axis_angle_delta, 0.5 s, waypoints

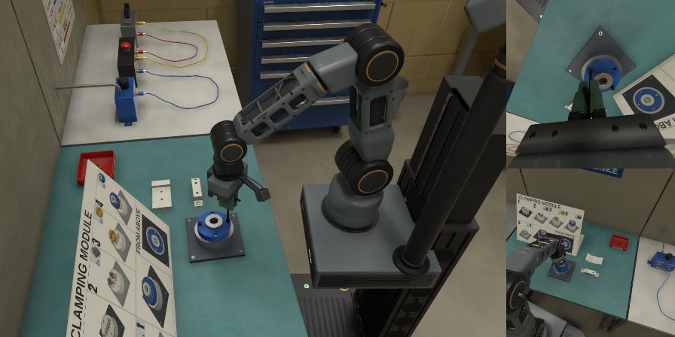R 395 72 134, 0 -1 -100, 49 87 0, 5. Base. Camera 390 777 903, -5 -73 -68, -100 3 4

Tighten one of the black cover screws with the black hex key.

position: 0.0 0.0 -0.1; rotation: 0.00 0.00 -1.00 68.3; gripper: 0.0
base: 0.0 0.0 0.0
